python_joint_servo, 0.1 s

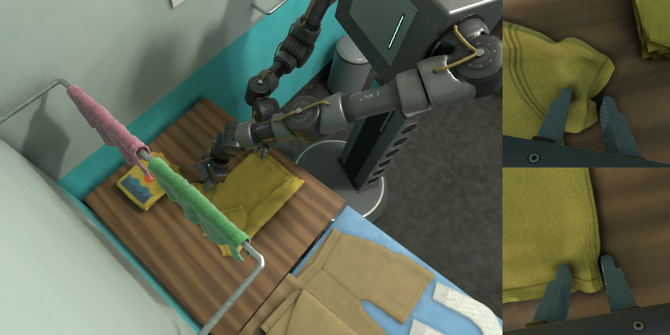R joints 16 2 -32 83 -59 -76 66, 439 -28 775, 18 14 -97, 43 -90 -5, 32. L joints 57 -16 -97 16 -34 -27 113, 666 17 777, 49 5 -87, 4 -100 -4, 32. Torso joints 861. Base. Camera 679 561 1882, -15 -43 -89, -93 37 -2
right.servo_j([0.285, 0.030, -0.563, 1.452, -1.031, -1.333, 1.158])
right.gripper.move(0.032)
left.servo_j([0.989, -0.272, -1.689, 0.275, -0.586, -0.470, 1.975])
left.gripper.move(0.032)
torso.move(0.861)
base.move(0.000, 0.000, 0.000)

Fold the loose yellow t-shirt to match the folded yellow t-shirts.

right.servo_j([0.286, 0.036, -0.570, 1.449, -1.020, -1.320, 1.154])
right.gripper.move(0.023)
left.servo_j([0.969, -0.312, -1.581, 0.162, -0.526, -0.470, 1.824])
left.gripper.move(0.022)
